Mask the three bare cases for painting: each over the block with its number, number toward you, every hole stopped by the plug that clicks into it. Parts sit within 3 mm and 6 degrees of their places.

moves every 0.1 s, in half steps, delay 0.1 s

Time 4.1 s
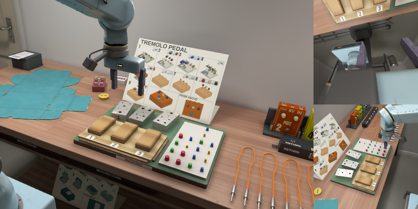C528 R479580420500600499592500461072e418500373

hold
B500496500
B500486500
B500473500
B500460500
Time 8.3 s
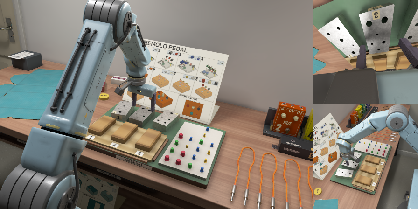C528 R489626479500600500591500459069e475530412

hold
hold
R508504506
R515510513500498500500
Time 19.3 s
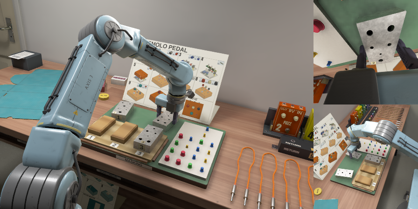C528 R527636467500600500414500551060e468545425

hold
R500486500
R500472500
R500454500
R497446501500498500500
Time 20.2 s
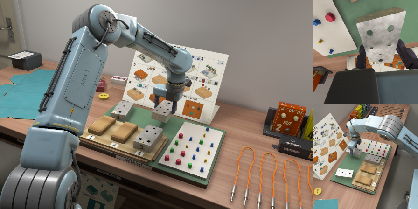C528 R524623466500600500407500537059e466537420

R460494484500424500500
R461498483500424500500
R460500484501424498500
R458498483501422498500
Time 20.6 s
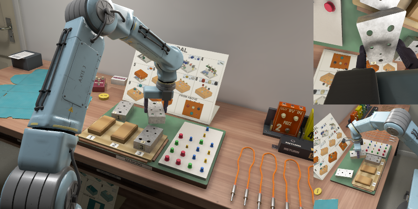C528 R515622462500600500402500481059e465529413

R458498483500424500500
R460500484500424500500
R460500484498424499500
R460498484498424499500
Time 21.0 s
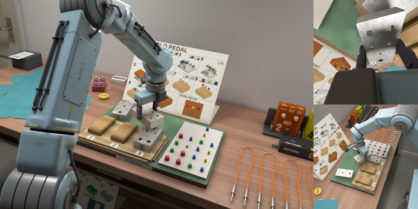C528 R506622459500600501430500429059e465523406

R460498484500424500500
R459500482500424500500e510480471
R459498482500424500500
R460498484500424500500
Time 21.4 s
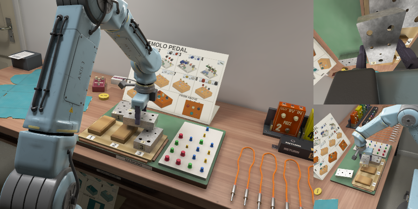C528 R497622455500600500481500402059e466518400

R460500484500424500500
R460500484498424499500
R460500484498424499500
R458500483500424500500
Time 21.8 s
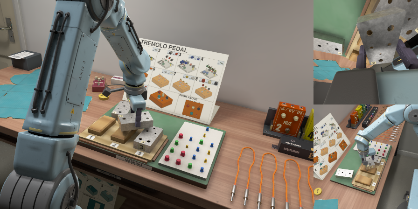C528 R488622452500600500539500408059e467515395

R459500482500424500500
R461502483500428500500
R469508488500444500500
R477508491500462500500
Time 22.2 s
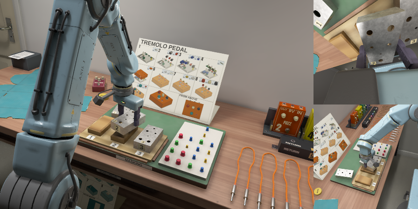C528 R479622448500600500583500445059e467513391

R486504495500480500500
hold
R500500500
hold
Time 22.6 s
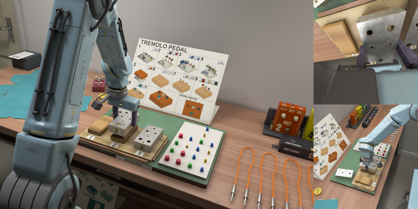C528 R475624447500600500592500461059e467513391

hold
R500508500501500498500
R500518500
R500522500
R500524500
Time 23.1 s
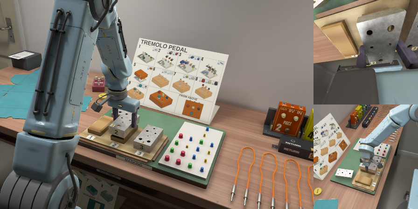C528 R475625447500600500592500461059e467513392

R500524500
R500522500
R500518500
R500514500
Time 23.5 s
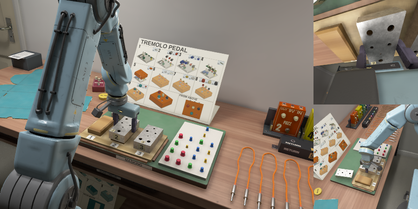C528 R475631447500600500592500461059e468515395

R500508500
hold
hold
R500500500500500500500
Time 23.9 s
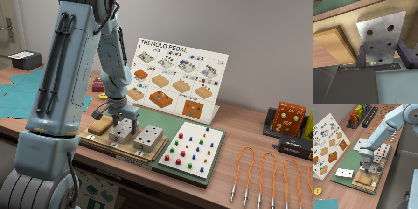C528 R475632447501600500592499461059e467516397

hold
hold
hold
R500500500500500500510
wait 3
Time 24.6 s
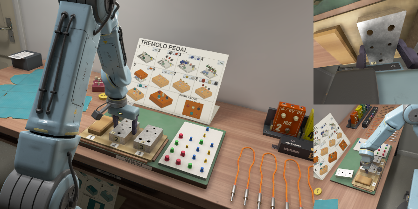C528 R475632447501600500592499461066e467516397

R499498502
R496490502501500503500
R494482501
R497472501
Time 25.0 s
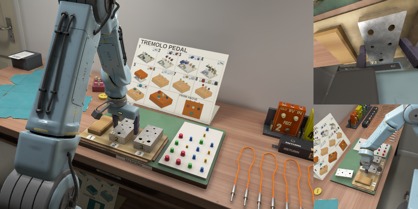C528 R475631447500600500592499461070e468516396

R498466511500498500500
R495470533500496500500
R490478556500492500500
R486488577500490500500
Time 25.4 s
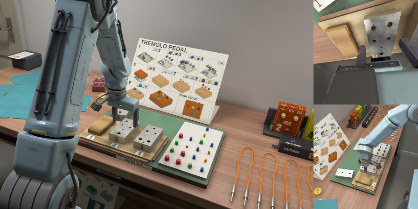C528 R474625450500600500593500462070e467514394

R485494589500488500500
R483498595500488500500
R484502594502488501500
R485508589502488501500
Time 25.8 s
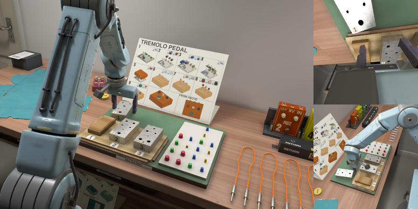C528 R471623469500600500595500470070e466521404

R487514576500490500500
R491516555500492500500
R495514533
hold
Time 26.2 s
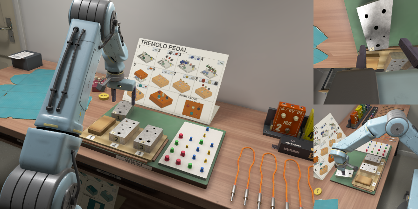C528 R468626485500600499598500478070e466532415

R501502503
hold
R500500500
hold
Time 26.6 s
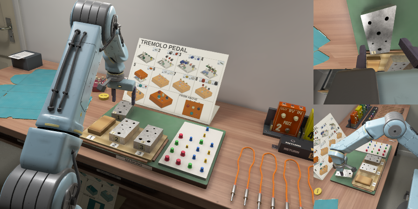C528 R468627487500600500598500478070e466533417

hold
hold
R500518500
R500538500
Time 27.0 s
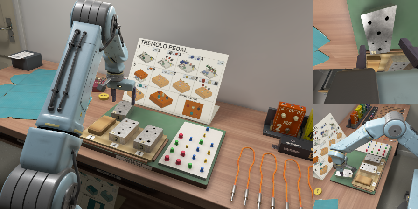C528 R468627487500600500598500478070e466533417

R499544502
R500534500
R501520498
R506510499
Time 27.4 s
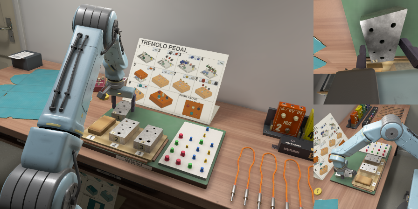C528 R468635487500600500598500478070e466537420

R506504499
hold
hold
R500500500500500500480
hold
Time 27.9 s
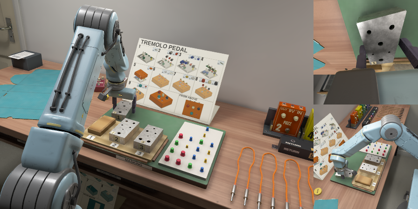C528 R469636487500600500598500478070e467537420

hold
hold
hold
hold
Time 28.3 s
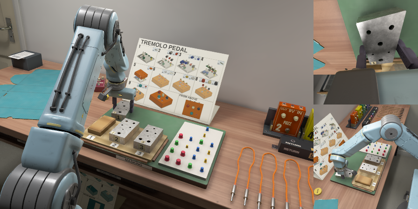C528 R469636487500600500598500478060e467537420

hold
hold
R500486500
R500472500
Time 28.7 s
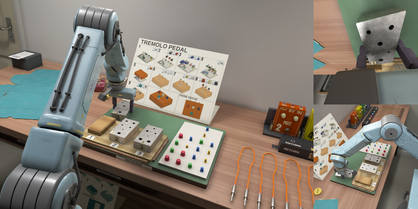C528 R469636487500600500598500478059e467537420

R501454498
R498446496
R487454477500504500500
R476472454500508500500
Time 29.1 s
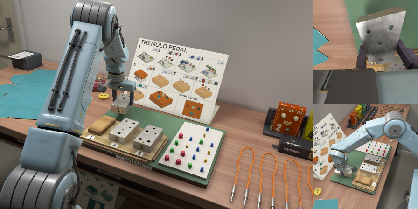C528 R468626486500600500597500478059e466533416

R468486434500510500500
R464494422500512500500
R462498418498514499500
R463498426498514499500
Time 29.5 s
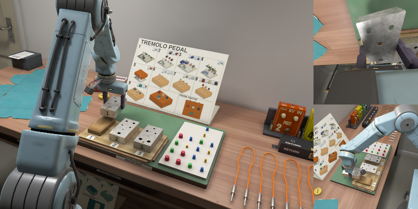C528 R461623471500600501595500469059e462523407

R468502437500510500500
R476502450500508500500
R484502467
R488502479498504499500
